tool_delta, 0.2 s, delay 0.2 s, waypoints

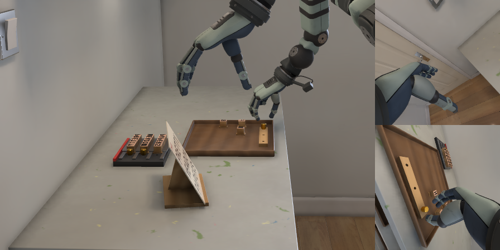R 207 483 1762, -5 96 27, -99 0 -17, 30, tips 12 18 105, 20 61 106, 5 61 105, -8 34 55. L 36 211 958, 0 100 0, 100 0 9, 81, tips 13 10 103, 18 -89 104, 3 -89 105, -11 -90 102. Base. Camera 540, -1 28 96, 100 4 0

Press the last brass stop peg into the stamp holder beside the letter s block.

R502501502500500500496t500504500i500497500m500498500r500500500 L500500500500500500500 B500500500
